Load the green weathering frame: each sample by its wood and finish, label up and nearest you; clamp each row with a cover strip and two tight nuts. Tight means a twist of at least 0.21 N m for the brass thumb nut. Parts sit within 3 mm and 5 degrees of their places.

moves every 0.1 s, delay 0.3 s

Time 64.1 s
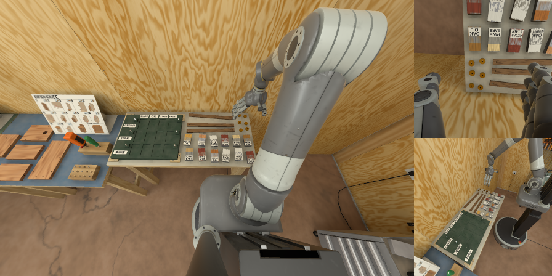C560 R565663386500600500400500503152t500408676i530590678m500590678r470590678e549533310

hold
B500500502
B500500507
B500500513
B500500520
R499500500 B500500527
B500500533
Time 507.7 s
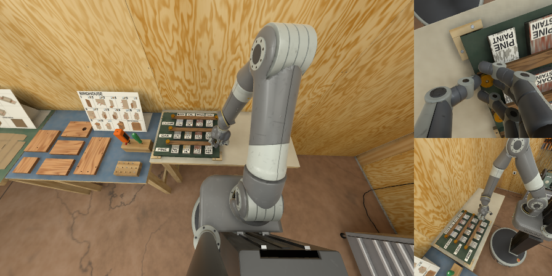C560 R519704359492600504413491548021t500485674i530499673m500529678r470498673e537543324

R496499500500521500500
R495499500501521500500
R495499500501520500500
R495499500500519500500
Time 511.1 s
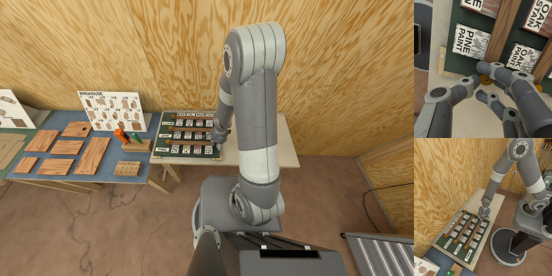C560 R519704358498600508481492598025t500483675i530498672m500531679r470498672e523541321

Rt500486500i500521504m500504499r500521504
Rt500491500i500515503m500498499r500515503
Rt500497501m500495500r500508502
R500499500t500501501m500493500r500505501
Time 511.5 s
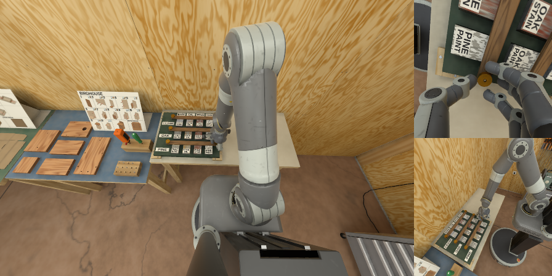C560 R518704359498600508481491598045t500470675i530522677m500539678r470521677e523542321

Ri500502500m500493500
R500499501497500499500m500494500
R500498504492500498500i500501500m500496500
R499498504493500498500
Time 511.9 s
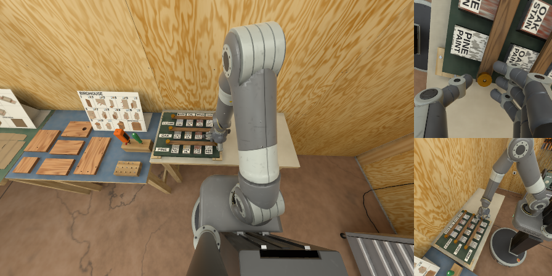C560 R518704359498600508481491598040t500469676i530527678m500532678r470527678e523541321

hold
R500500500499500500500
hold
R500500500
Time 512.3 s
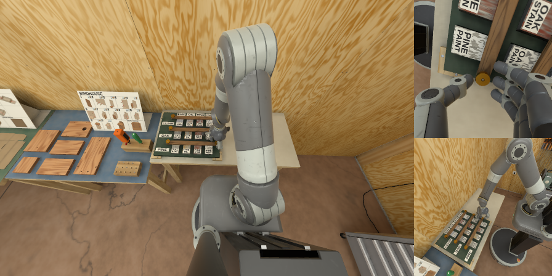C560 R518703360500600500481500598035t500470676i530528678m500528678r470528678e520543321

hold
R500500499500494500500
R500500499500487500500
R501500500500475500500
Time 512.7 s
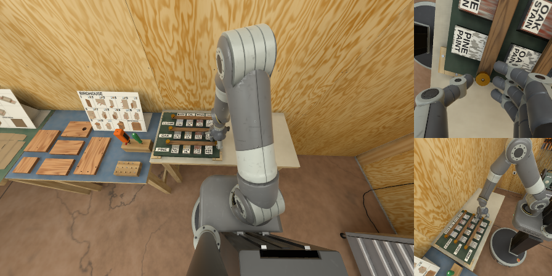C560 R518703360500600500481500598035t500470676i530528678m500528678r470528678e520543322

R501500500500463500500
R501500500501457501500
R502501499503455503500
R502502499504462505500
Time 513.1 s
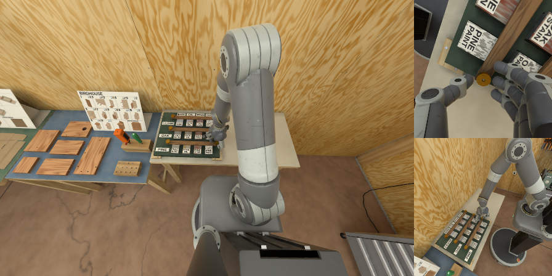C560 R518703360500600500446500584035t500470676i530528678m500528678r470528678e523543322

R503501500503473506500
R502501500502485504500
hold
R499500499500499500500
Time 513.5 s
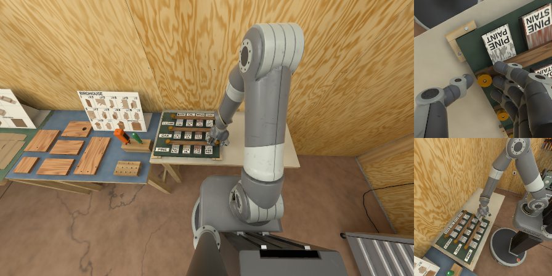C560 R519704359493600503409493541035t500470676i530528678m500528678r470528678e536542324

hold
Rt500503500i500499500m500499500r500499500
Rt500506500i500496500m500495500r500495500
hold
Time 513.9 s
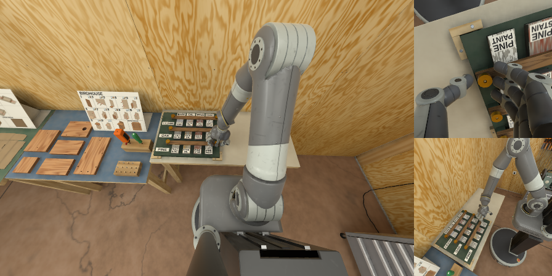C560 R519704359492600504407491537035t500470676i530528678m500528678r470528678e538542324

Rt500506500i500496500m500499500r500495500
Rt500506500i500496500m500501500r500495500
Rt500506500i500496500r500495500
Rt500506500i500496500r500495500
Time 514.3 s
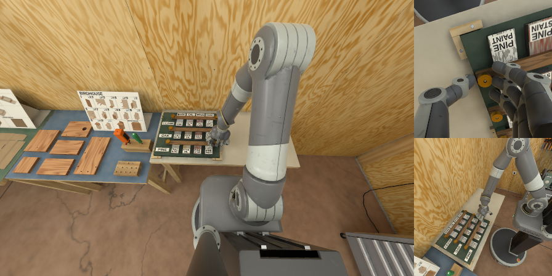C560 R519704359492600504407491537027t500476676i530524678m500527678r470523678e538542324

Rt500506500i500496500r500495500
Rt500501500i500496500r500495500
Ri500496500r500495500
Ri500496500r500495500
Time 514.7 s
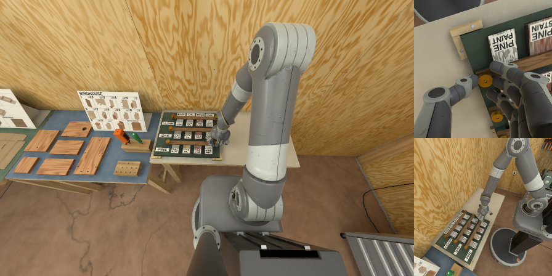C560 R519704359492600504407491537024t500481677i530519678m500528678r470517678e538542324

Rt500500499i500496500r500495500
Ri500496500r500495500
Ri500496500r500495500
Ri500495500
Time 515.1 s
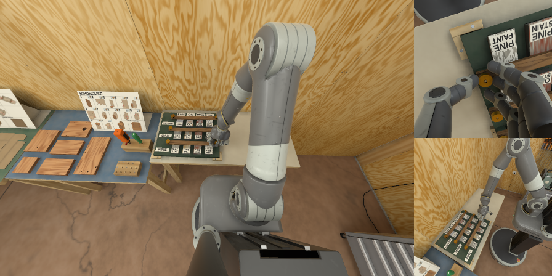C560 R519704359492600504407491537025t500480677i530515678m500528678r470512678e538542324

Ri500495500
Ri500495500
Rt500507498i500498499m500496499r500497499
Rt500516494i500495497m500491498r500492497
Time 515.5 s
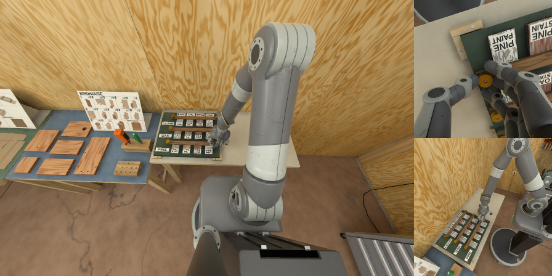C560 R519704359492600504407491537025t500480676i530510678m500528678r470507678e538542324

Rt500524488i500491495m500486496r500488494
Rt500524488m500486495
R499500501500505500500i500493497m500484495r500492496
R498499501500511500500t500521490m500483495r500496499
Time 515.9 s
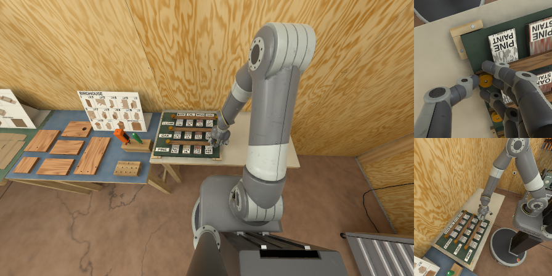C560 R519704359492600503407492537021t500483675i530504675m500527678r470501675e538543325

R497499501500517500500m500482495r500498500
R497499501500521500500
R497499501500522500500
R496499500500522500500m500481494
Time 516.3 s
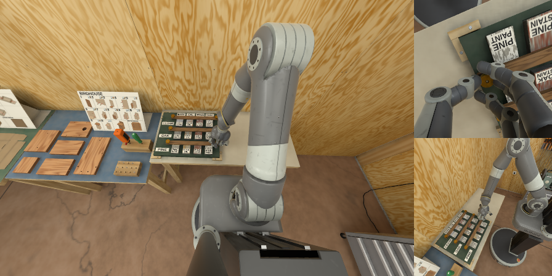C560 R519704359493600504414492550020t500485674i530498673m500529678r470493672e536542324

R495499499500522500500
R495499499500521500500
R494499500500520500500
R494499500501519500500t500519491
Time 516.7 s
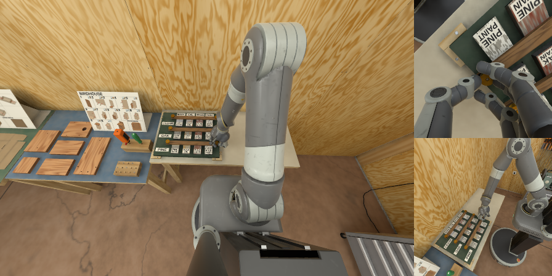C560 R519704359494600506435492575019t500485674i530497673m500528678r470493672e531542323

R493499500501518500500
R493499501500518500500
R495499502500518500500m500481494
R496499503501516500500
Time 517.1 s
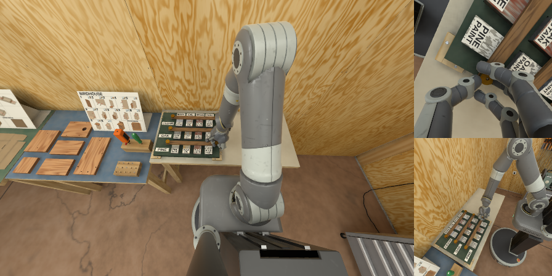C560 R519704358497600508458491591020t500486674i530497673m500528678r470493672e526542322

R497499503501511500500
hold
hold
R496499503500507500500
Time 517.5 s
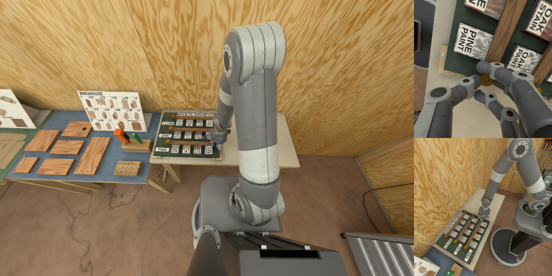C560 R519704358499600508479492597020t500486674i530497673m500529678r470493672e522542321

R495499503500513500500
R494499504501515500500
R494499504501515501500
R493499504501516501500
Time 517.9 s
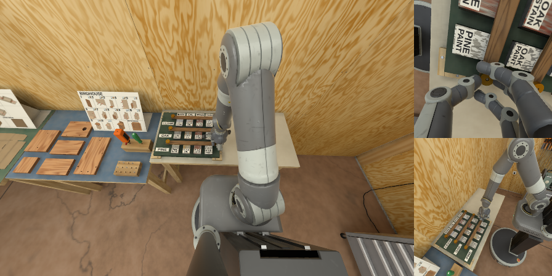C560 R519704358500600508489492599019t500486674i530497673m500528678r470493672e520542321

R493499505501515500500
R493499505501509500500t500521490m500485496
hold
hold
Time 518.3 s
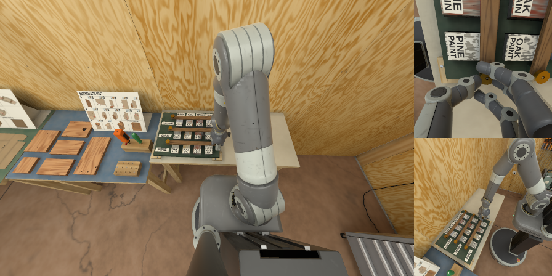C560 R518704358501600508512492599018t500486674i530497673m500527678r470493672e516542320

hold
R499500501500500500500
hold
R498500502t500519490i500499500m500482495r500499500
